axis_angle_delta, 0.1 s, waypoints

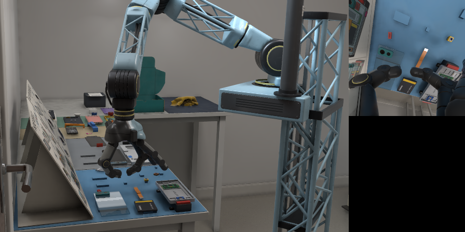R 295 606 871, -1 -1 -100, -40 -92 2, 17, tips 0 -23 158, 30 124 157, 0 17 160, -30 125 157. Base. Camera -504 1652 1336, 50 -84 -21, -85 -52 3

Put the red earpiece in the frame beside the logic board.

position: 1.6 0.3 -0.1; rotation: -0.01 0.02 1.00 2.0; gripper: 1.3; thumb: 0.0 0.4 0.0; index: 0.0 0.0 0.1; middle: 0.0 -0.2 0.0; ring: 0.0 0.0 0.0
base: 0.0 0.0 0.0
